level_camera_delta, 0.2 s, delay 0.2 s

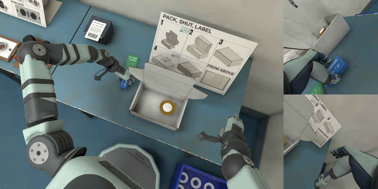R 281 709 95, 0 100 0, 58 0 82, 81, tips 13 -10 103, 18 89 104, 3 90 105, -11 90 102. L -92 955 373, 0 100 -1, -94 1 34, 35, tips 13 -15 105, 18 -62 105, 3 -62 105, -10 -61 102. Base. Camera 1777, -1 95 30, 100 1 0

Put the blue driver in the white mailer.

R500500500500500500500 L469440494503502500485t501478495i499514497m501507498r500503500 B500500500
